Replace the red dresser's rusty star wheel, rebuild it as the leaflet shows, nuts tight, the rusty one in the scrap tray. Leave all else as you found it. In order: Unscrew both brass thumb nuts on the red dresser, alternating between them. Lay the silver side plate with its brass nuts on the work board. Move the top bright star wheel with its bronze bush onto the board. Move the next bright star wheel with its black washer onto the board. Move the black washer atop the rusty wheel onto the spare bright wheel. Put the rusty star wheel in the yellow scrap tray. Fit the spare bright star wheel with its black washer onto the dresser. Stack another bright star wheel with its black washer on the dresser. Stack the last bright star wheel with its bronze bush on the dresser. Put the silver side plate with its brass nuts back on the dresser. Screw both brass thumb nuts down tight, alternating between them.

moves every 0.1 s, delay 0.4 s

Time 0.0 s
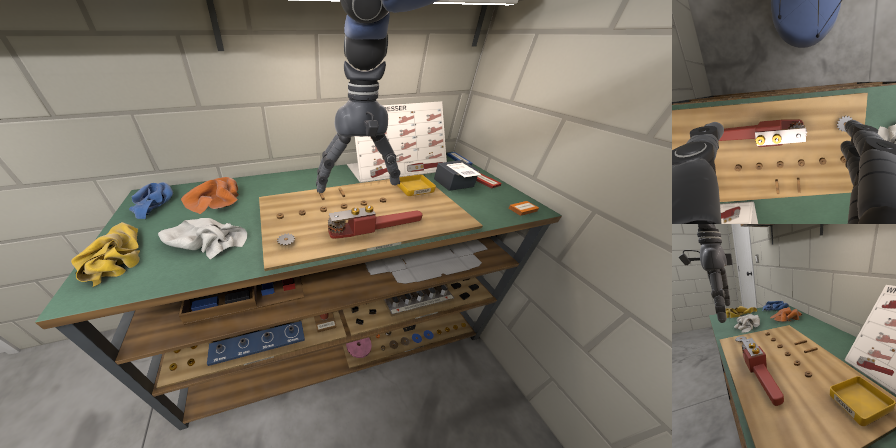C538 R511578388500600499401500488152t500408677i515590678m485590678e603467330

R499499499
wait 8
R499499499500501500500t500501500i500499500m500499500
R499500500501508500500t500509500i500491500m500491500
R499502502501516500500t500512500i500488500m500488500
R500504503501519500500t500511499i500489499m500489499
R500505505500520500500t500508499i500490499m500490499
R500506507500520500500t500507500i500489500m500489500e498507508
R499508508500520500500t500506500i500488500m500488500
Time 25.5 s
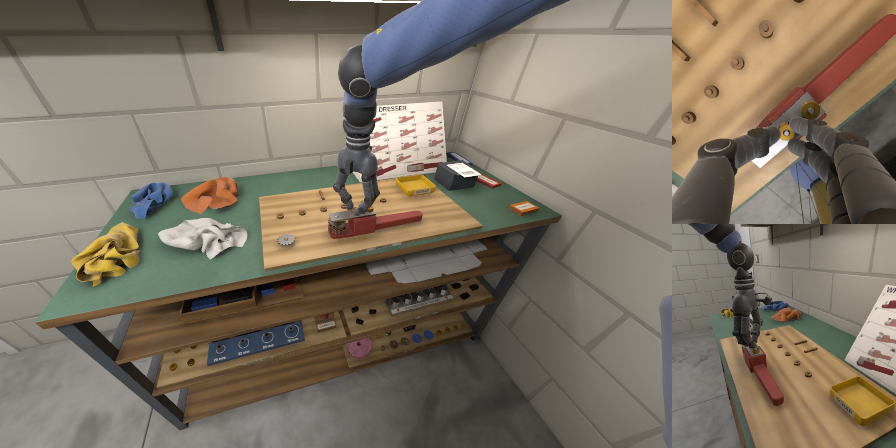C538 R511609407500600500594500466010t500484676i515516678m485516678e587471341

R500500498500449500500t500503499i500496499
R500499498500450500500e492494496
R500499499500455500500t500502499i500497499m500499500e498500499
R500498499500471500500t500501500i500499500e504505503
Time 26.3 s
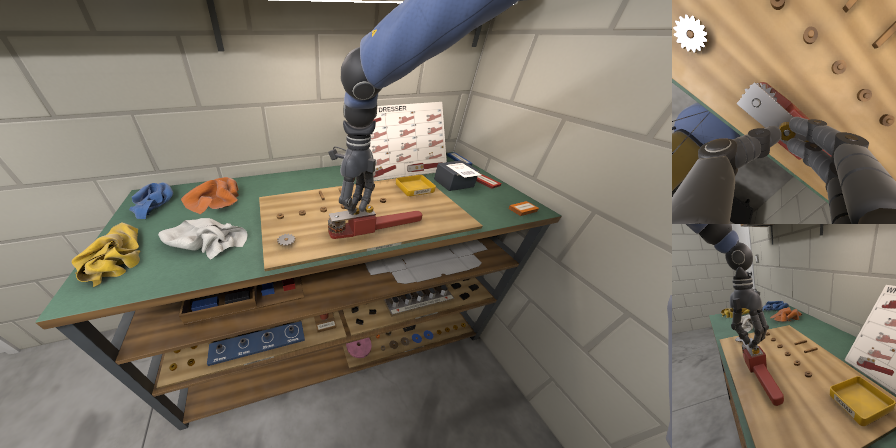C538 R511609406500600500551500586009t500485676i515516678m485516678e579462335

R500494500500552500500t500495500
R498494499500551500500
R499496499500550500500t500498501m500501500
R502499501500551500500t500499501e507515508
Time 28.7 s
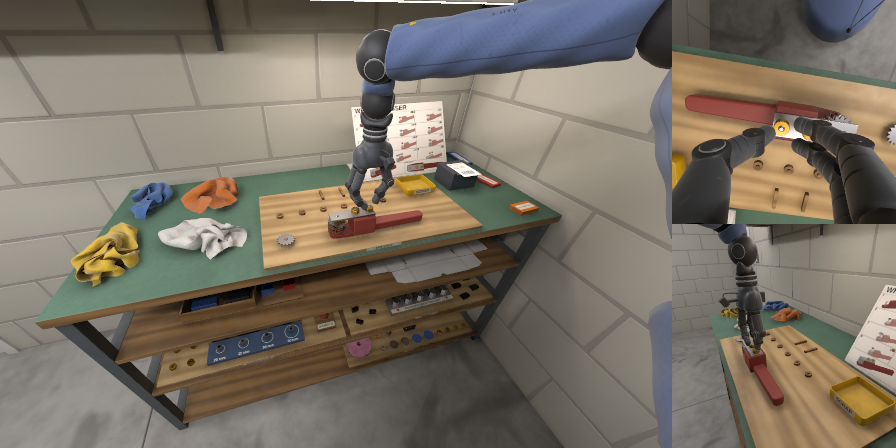C538 R522605410500600500404500472022t500477677i515522678m485521678e613501351

R499501499500548501500
R498502498500546500500e499500501
R498504498500545500500e497496499
R498503498501545500500e500502501
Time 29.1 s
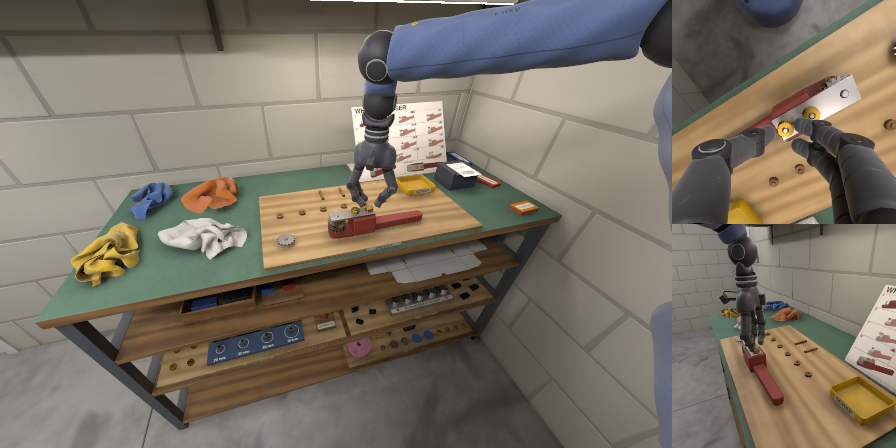C538 R523605409500600500408500540022t500477677i515522678m485521678e613501351

R498505498500547500500
R499506499500541501500t500505500i500496500m500495500e502512505
R499504500500524501500e500502501
R499500499500508500500t500506500i500496500m500495500e498496499
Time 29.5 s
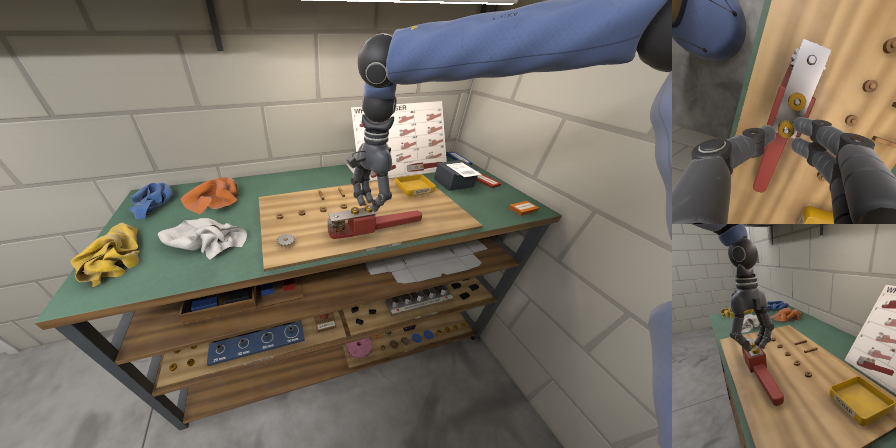C538 R522607409500600500462500593022t500477677i515522678m485521678e613501352

Rt500501500i500496500m500498500
Rt500503498i500498499m500497499
Rt500507497i500496498m500494497
Rt500511496i500494498m500491497
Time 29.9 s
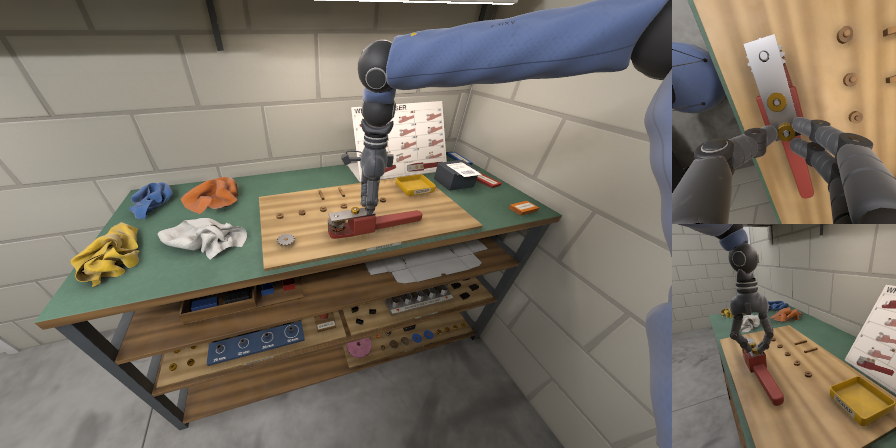C538 R522609409500600500508500600016t500480677i515519678m485518678e613503352

Rt500510496i500494498m500492497
Ri500494498
Rt500507497i500495498m500494498
Rt500504499i500498499m500496499
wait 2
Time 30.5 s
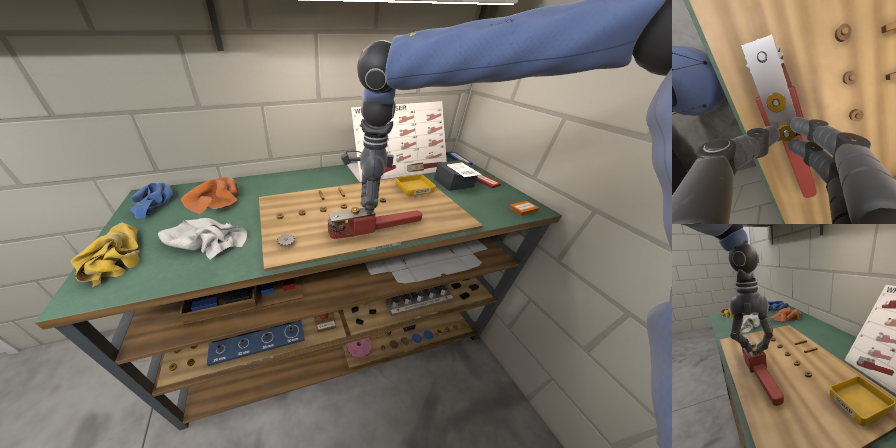C538 R522609409500600500509500600012t500483676i515517677m485517678e613502352

R499498499501480500500e494482493
R500498499501461500500e492476490
R500498499500453500500
R501500500500452500500e496492497
R500500500500452500500
R500499500501453499500i500499500
R500500500500455499500
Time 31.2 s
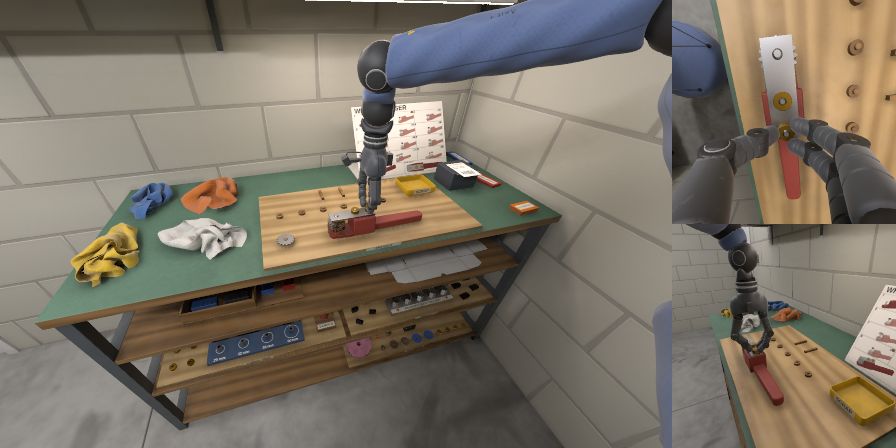C538 R522609409500600500481500598010t500483676i515516677m485515678e611496350

R499500500500454500500
R499500500500452500500
R499500500500452499500t500504498
R499500500500452499500e493491497
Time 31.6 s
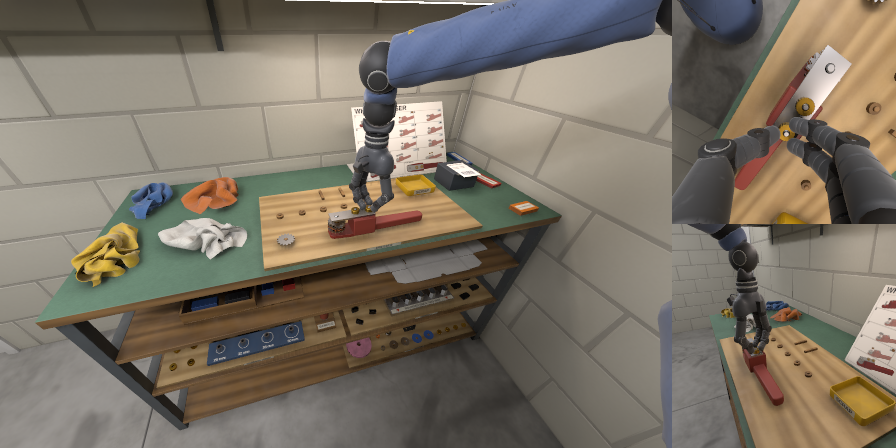C538 R523609410500600500422500563009t500484676i515516677m485515677e609492348

R499500500500451500500
R498499500500450500500e493489496
R498500500500451500500
R498500499501451499500e491489496
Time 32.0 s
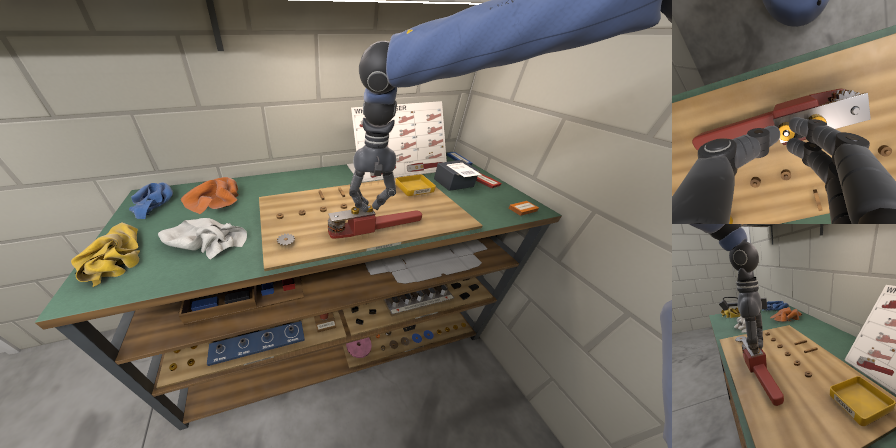C538 R523609410500600500401500490009t500484676i515516677m485514677e607488346

R498499499501451499500
R498499499500451500500e490489496
R498500499500450500500
R498500498500448500500e488488495
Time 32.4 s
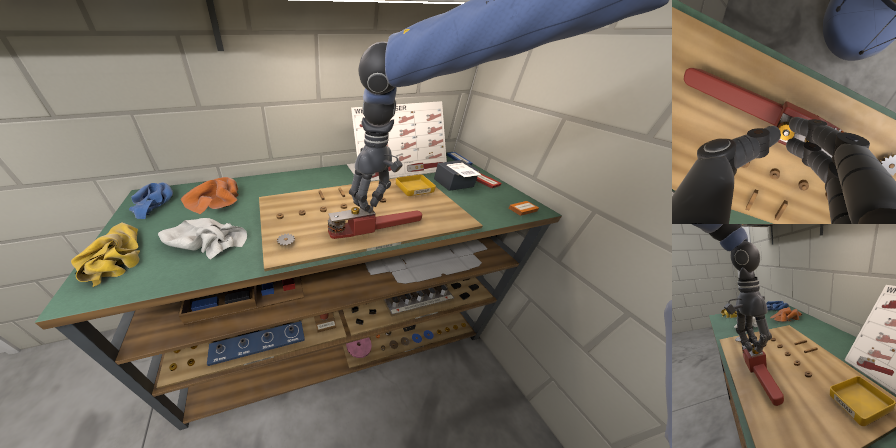C538 R523609411500600500426500432008t500484676i515516677m485514677e604484345

R498500498500448499500
R498500498501449499500
R499500498501449500500e488488495
R499499498500449500500
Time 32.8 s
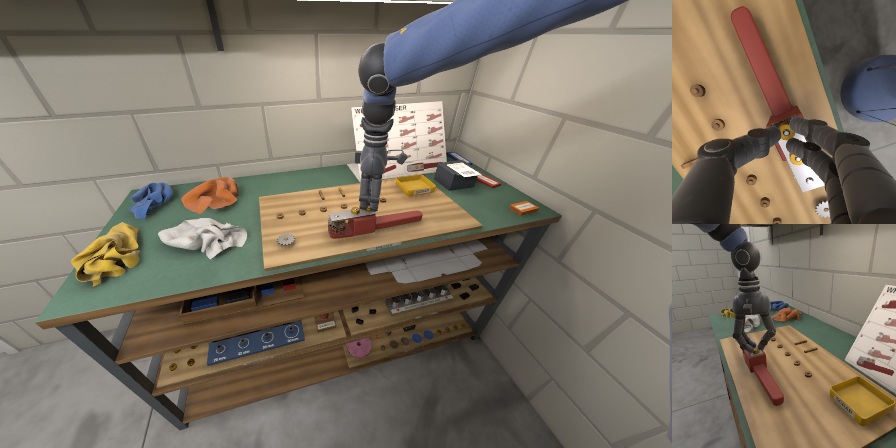C538 R522609411500600500501500400007t500485675i515516677m485513677e599476341

R499500498500449499500
R499500498500448499500e484488494
R499499498500450500500e489491495
R499499498500450500500e496498499
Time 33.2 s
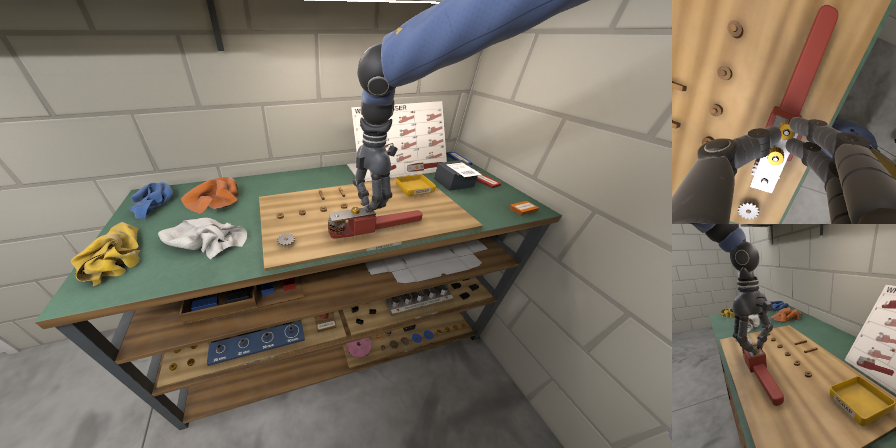C538 R522609410500600500569500428007t500485675i515516677m485513677e593470339

R500500499501450500500t500502500e501502501
R500500499501451500500e502502502
R500499499500452500500e502503503
R500500499500451499500e502503503
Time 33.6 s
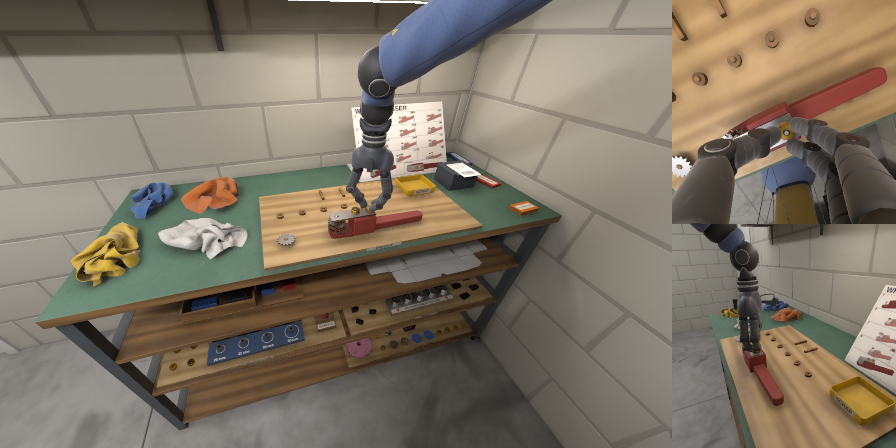C538 R522608410500600500600500495007t500486675i515517677m485514677e588466336

R500500499501452499500e502503502
R499498499501467500500t500501500i500499500m500501500e504505503
R499496500t500496501i500503501m500504501e509509505
R498495500500514500500t500492501i500505501m500507501e525526515
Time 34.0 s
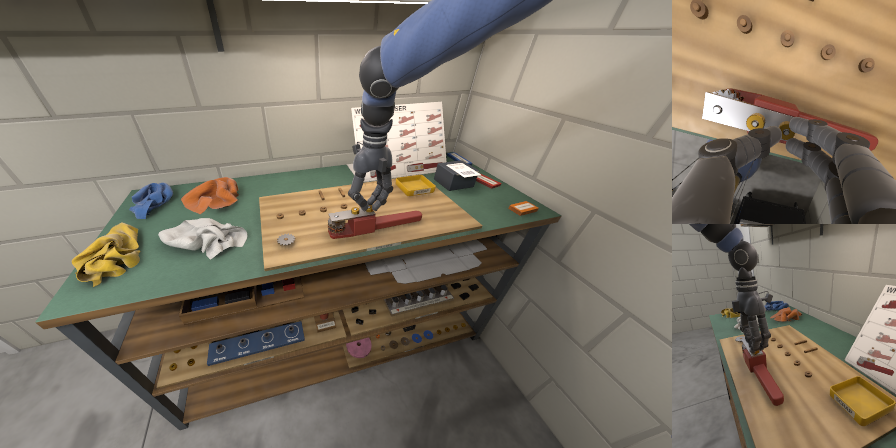C538 R522609410500600500583500556007t500486675i515516677m485514677e588466336

R498493500500536500500t500492501i500505501m500507501e534538521
R500494500500549500500
R499494499500552500500
R496494499500551500500i500501500
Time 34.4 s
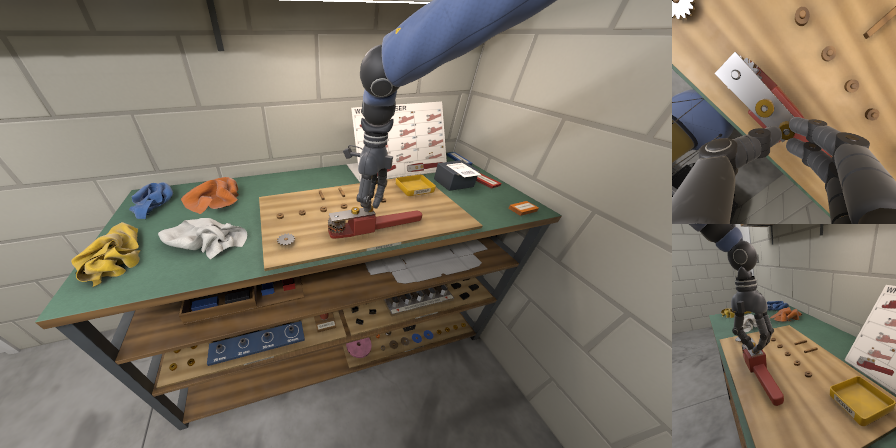C538 R522608409500600500549500587008t500485676i515516677m485515677e591467336

R496495499500550500500
R497498499500550500500e506514508
R497500499500549501500
R495499499500550501500
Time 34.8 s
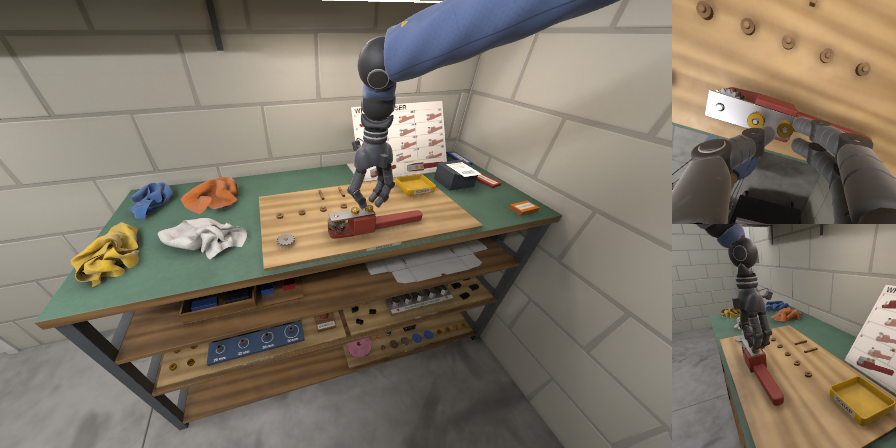C538 R521606409500600500594500534022t500477677i515521678m485521678e602479342

R495499499500550500500e502514509
R494498499500550500500e500511508
R494499498500548500500e501512508
R494499497500547500500e502513508
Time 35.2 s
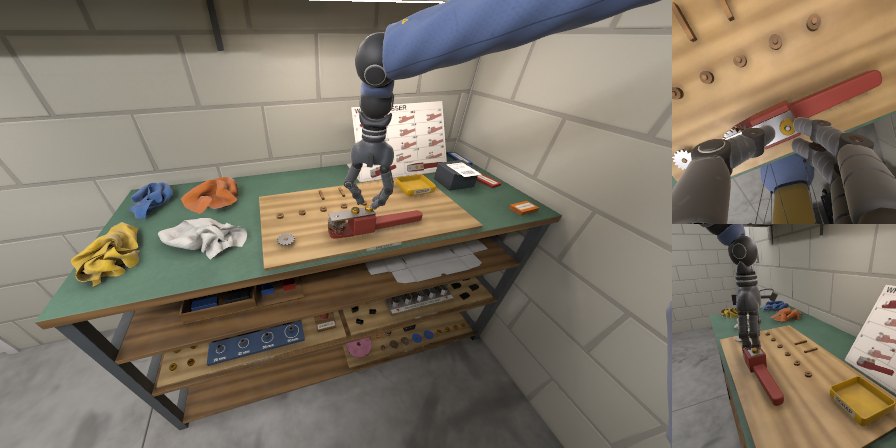C538 R520605410499600500592501462022t500477677i515521678m485521678e605485345

R495499497500547500500e502513508
R494499497500548501500e502513508
R494499497500548500500e501512507
R493499497500549500500e500513508
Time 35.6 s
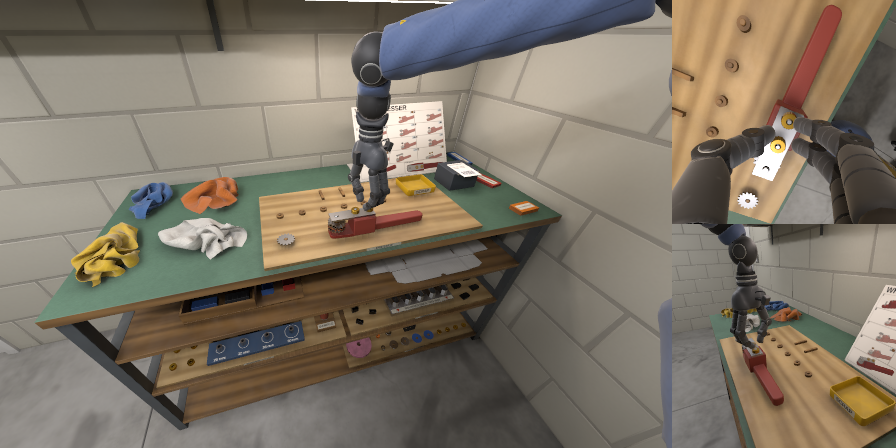C538 R518605410500600500543500410022t500477677i515521678m485521678e606490348

R493498497500548500500e501513507
R494498497500548501500e501512507
R495499496500548500500e501512506
R495499496500548500500e501512506
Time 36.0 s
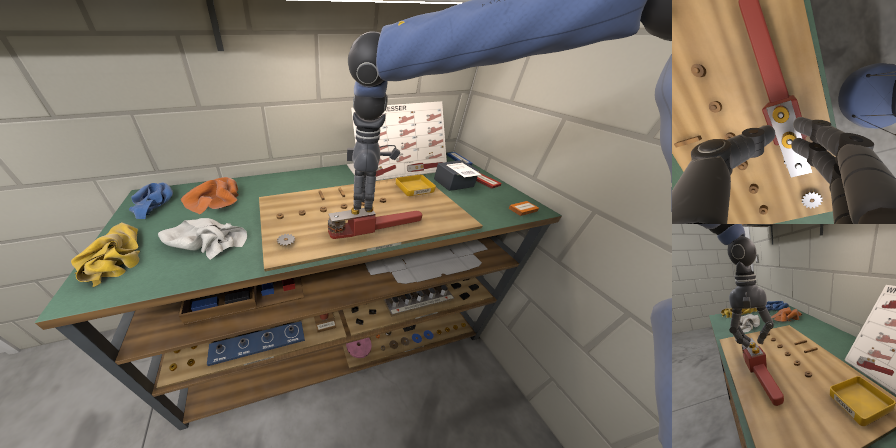C538 R516605409500600500474500403022t500477677i515521678m485521678e606494351

R494499496500548500500e501512506
R495499497500547501500e501511506
R496499497500545501500e502511505
R497498497500545500500e499501501
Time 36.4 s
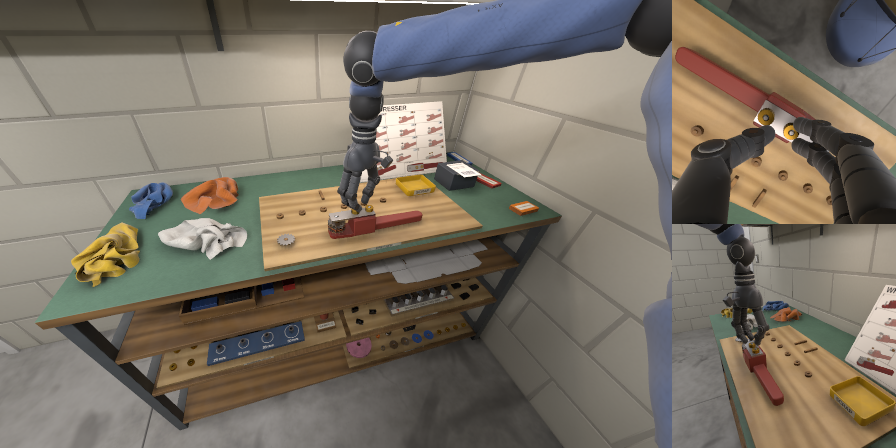C538 R514605408500600500423500437022t500477677i515521678m485521678e607497352

R498499497500545500500e497494498
R498498497500544500500
R498499498500545501500e502508503
R499503499500546501500
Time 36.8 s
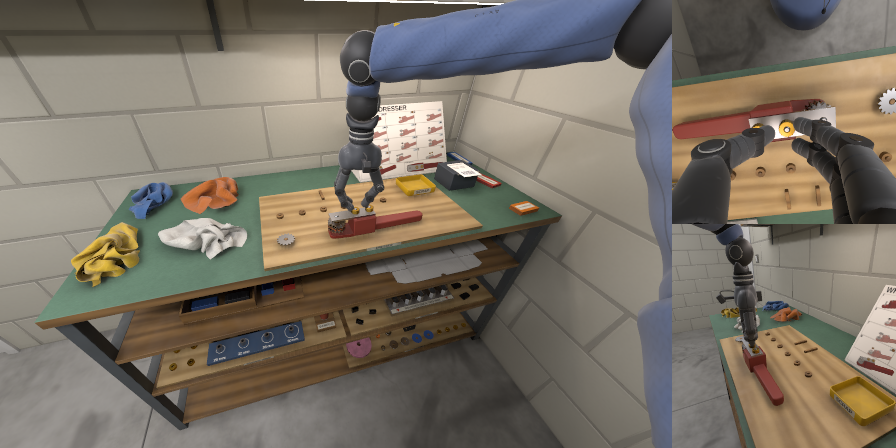C538 R512605407500600501400500510022t500477677i515521678m485521678e607501354

R499504498500548501500e503513506
R498505498500546500500e502513506
R497505498500546500500e500510505
R498505499500541500500t500506500i500495500m500494500e497497500
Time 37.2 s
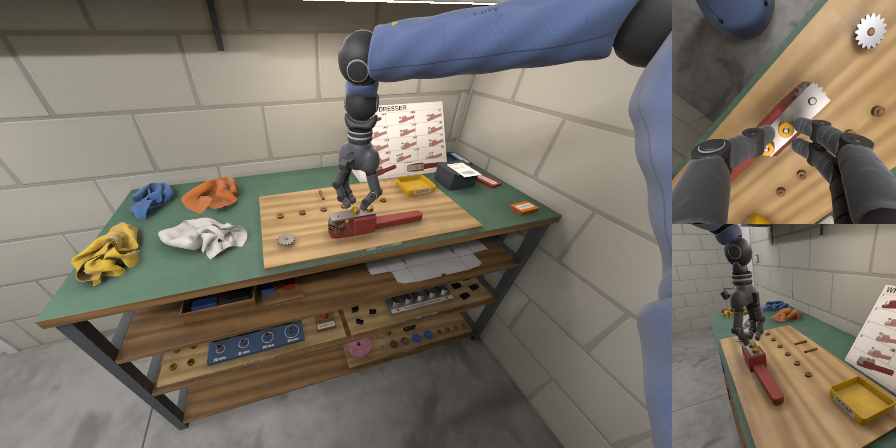C538 R512605406500600500422500563022t500477677i515521678m485521678e607500354

R499502499500524500500e496488496
Rt500506500i500495500e497488495
R499499498500501500500t500501500i500495500m500499500
Rt500503498i500498499m500496498
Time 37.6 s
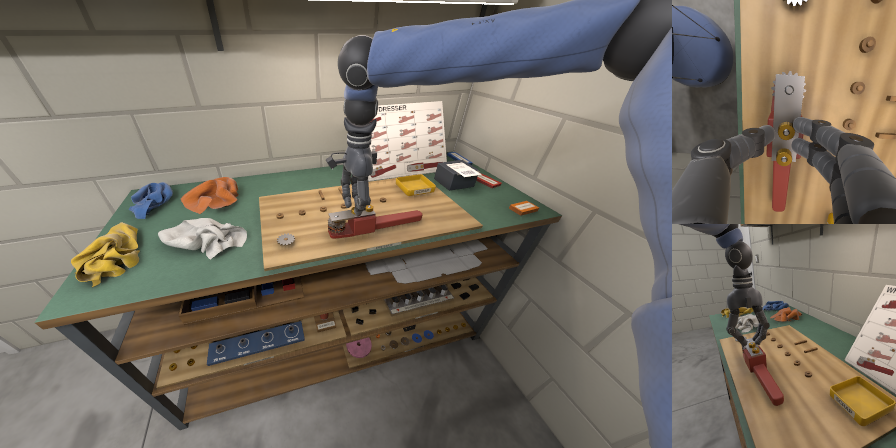C538 R511608406500600500480500598022t500477677i515521678m485521678e607505356

Rt500507497i500495498m500493497
Rt500510496i500493497m500490496
Rt500508497i500494498m500493498
Rt500504499i500496499m500495499
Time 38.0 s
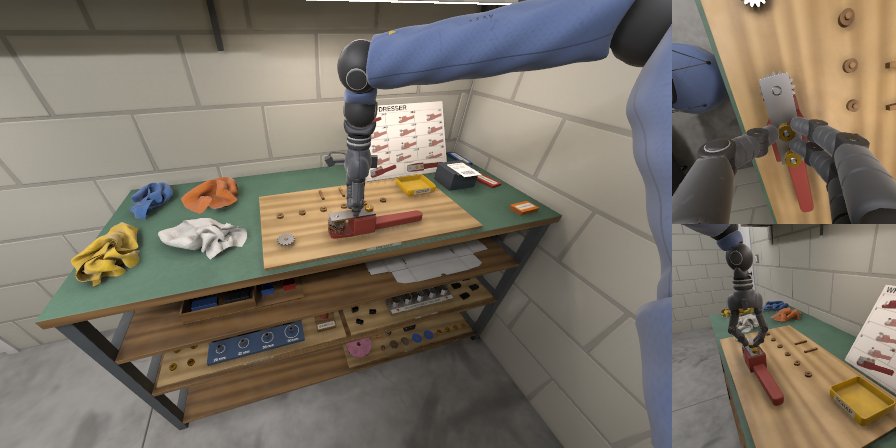C538 R512609406500600500502500600014t500482677i515518679m485518679e605500355

Rt500503499i500497499m500496499
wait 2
R499499499500480500500
R500499499500459500500e499494497
R500499499500450500500
R500499499501451500500e497491496
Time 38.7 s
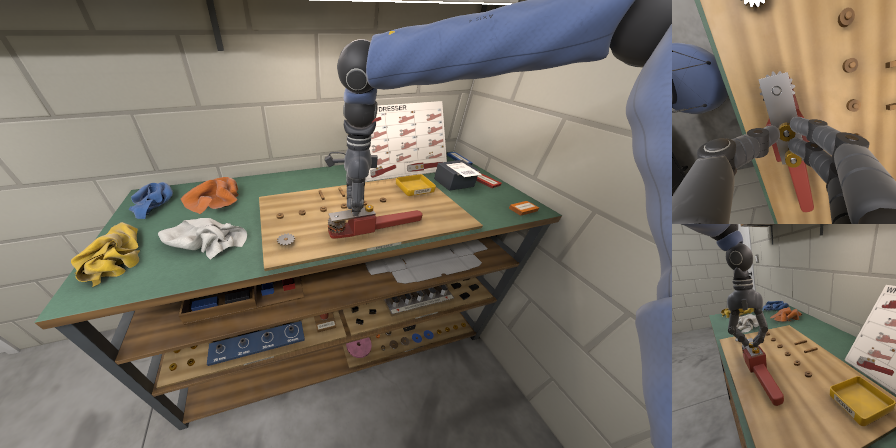C538 R512609406500600500502500600012t500483676i515517678m485517678e605500355

R500499500500451500500
R499498500500450499500e495489496
R499499500500451499500
R499499500500450500500e496490496
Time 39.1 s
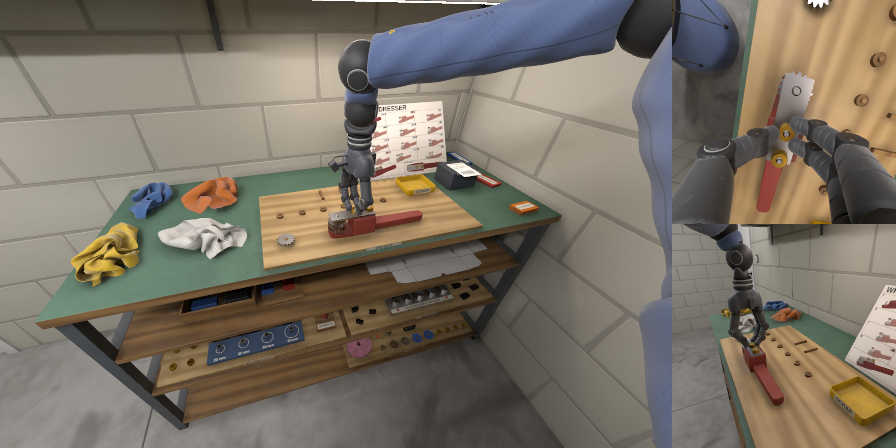C538 R512609406500600500441500581012t500483676i515517678m485517678e605496353

R499499500500451500500
R499499500500451500500
R499499500500451500500e493490496
R498499500501450500500
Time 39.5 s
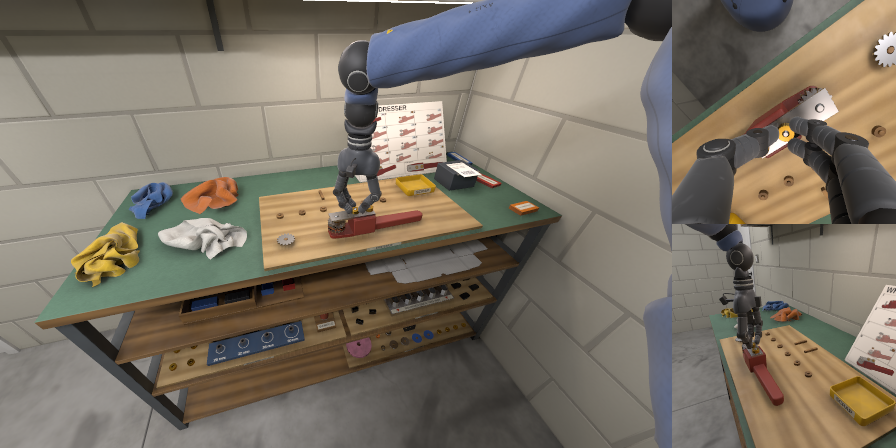C538 R512609407500600500404500529011t500482677i515516678m485516678e603493351

R498498500501450499500
R498498500500451499500e491489496
R497499500500451500500t500506498m500498499
R498499499500452500500e492489495
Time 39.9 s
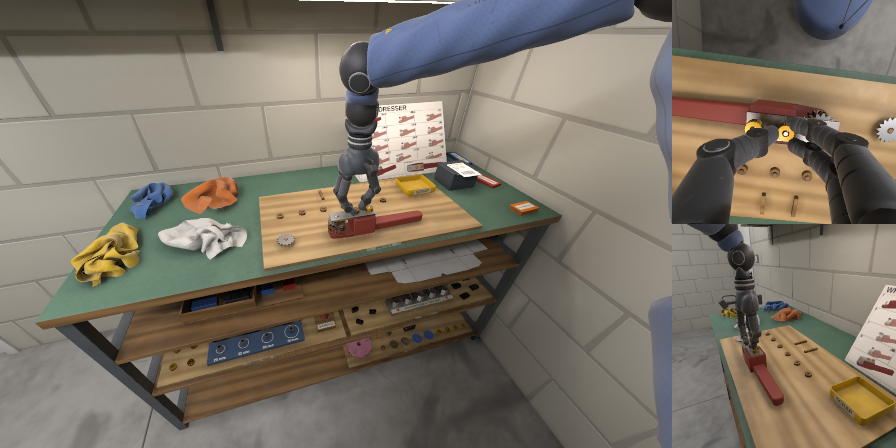C538 R512609407500600500409500458011t500482677i515516678m485516678e600488349

R498499499500450500500
R497499499501449500500e489488494
R497499499501448500500
R497499498500448499500
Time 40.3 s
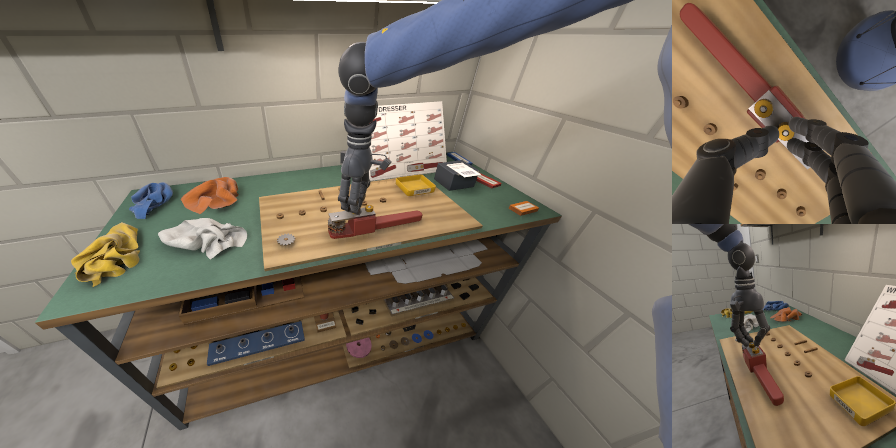C538 R512608408500600500469500405010t500483676i515516678m485515677e596481346

R498499498500448499500e487488495
R498499498500448500500
R499499498500448500500e488487493
R499500498500449500500m500498500
